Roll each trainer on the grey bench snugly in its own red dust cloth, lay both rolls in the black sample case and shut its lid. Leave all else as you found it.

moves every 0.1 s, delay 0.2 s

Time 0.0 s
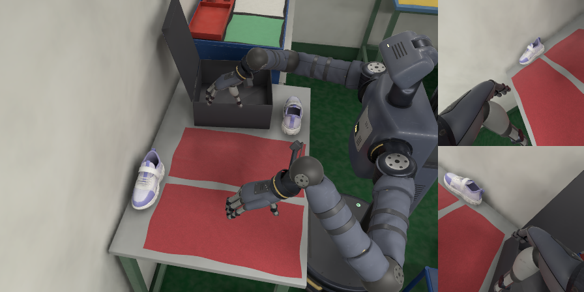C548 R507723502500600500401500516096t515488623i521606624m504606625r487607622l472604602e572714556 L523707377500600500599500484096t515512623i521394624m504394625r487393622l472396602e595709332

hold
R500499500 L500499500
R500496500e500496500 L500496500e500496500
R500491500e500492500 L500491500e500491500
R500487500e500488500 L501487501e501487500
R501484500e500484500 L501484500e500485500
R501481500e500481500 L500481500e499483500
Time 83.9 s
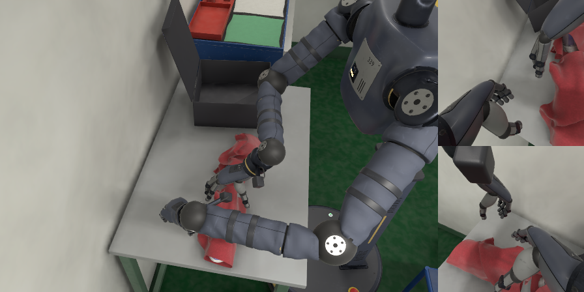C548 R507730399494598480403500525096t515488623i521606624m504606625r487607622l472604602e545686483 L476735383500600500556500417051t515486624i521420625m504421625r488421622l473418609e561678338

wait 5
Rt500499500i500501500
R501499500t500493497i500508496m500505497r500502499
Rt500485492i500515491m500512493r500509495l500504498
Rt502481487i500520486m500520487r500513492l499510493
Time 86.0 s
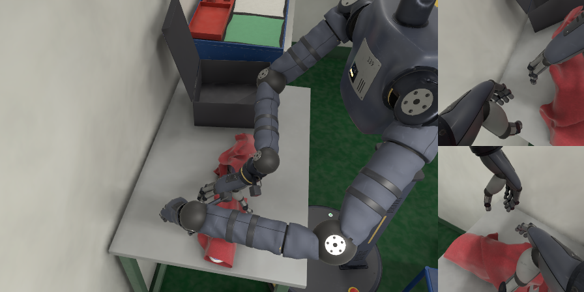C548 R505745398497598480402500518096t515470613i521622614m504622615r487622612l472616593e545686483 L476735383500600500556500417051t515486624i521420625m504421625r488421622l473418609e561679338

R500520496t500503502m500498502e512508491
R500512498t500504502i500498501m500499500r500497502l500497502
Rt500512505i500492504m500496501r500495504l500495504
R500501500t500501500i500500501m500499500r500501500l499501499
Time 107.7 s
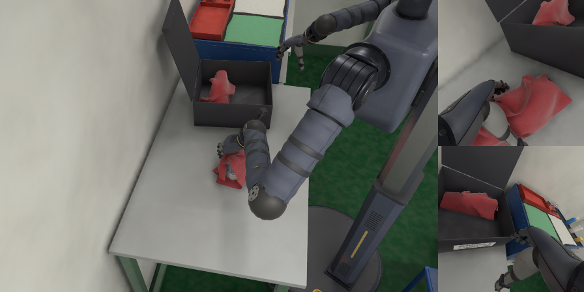C548 R573715554500600500425500566096t515491624i521603625m504603625r487603622l472602604e667661570 L520755467525596510586482453096t515520619i521390622m504389623r488389619l472398604e530687370

Lt500496503i500505502m500505501r500506501l499500500
Lt500494503i500505501m500505500r499505500l500499499
Lt500492503i500504500m500505500r499505500
Lt500493502i500504500m500505500r500505500l500498499
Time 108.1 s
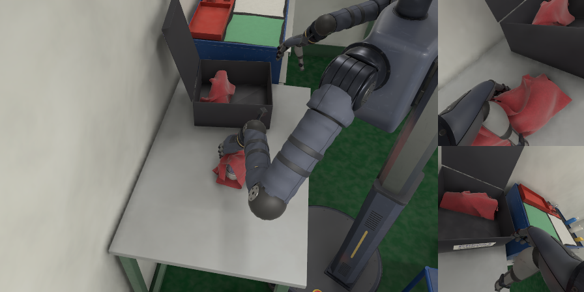C548 R573715554500600500425500566096t515491624i521603625m504603625r487603622l472602604e667661570 L521755467525596510586482453096t515516622i521398625m504396625r488396622l472399604e530687370

Li500504500m500505500r500505500l500494497
Lt500494501i500505500m500505500r500505500
Lt500497501m500505500r500505500
Li500502500m500505500r500505500
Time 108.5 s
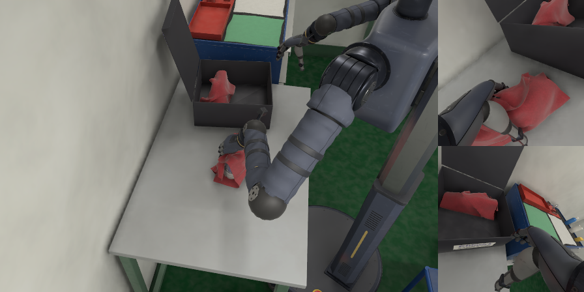C548 R573715554500600500425500566096t515491624i521603625m504603625r487603622l472602604e667661570 L521755467525596510586483453095t515511623i521401625m504402625r487402622l472395602e530687370

L500501500500500500500i500502501r500505500
Lm500505500r500505500
Lm500505500r500505500
Lm500505500r500505500
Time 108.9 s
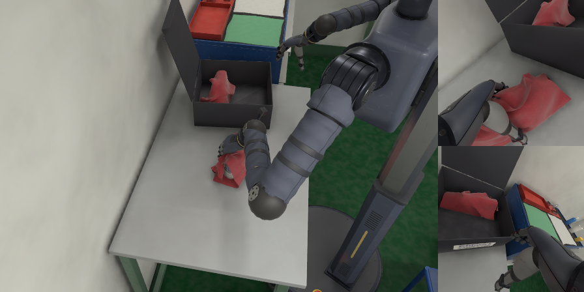C548 R573715554500600500425501566096t515491624i521603625m504603625r487603622l472602604e667661570 L520755467525596510586483453089t515509624i521403625m504406625r487408621l472393601e530687370

Lm500505500r500505500
Lm500505500r500505500
Li500499500m500505500r500505500
Lr500505500
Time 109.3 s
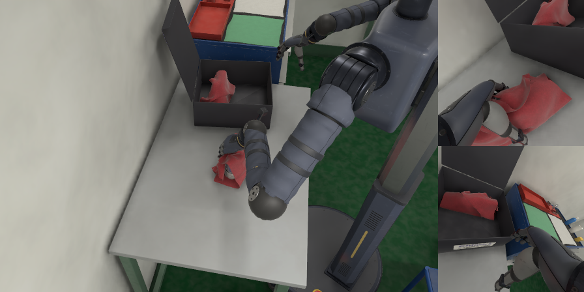C548 R573715554500600500425500566096t515491624i521603625m504603625r487603622l472602604e667661570 L520755467525596510586483453089t516510624i521403626m504408625r487411621l472393601e530687370

Lt499495501i500501500m500501500r500499500l500502501
Lt499486503i500506501m500503500
Lt500478503i500510501m500505499
Lt500476502i500511501m500507499l500499499
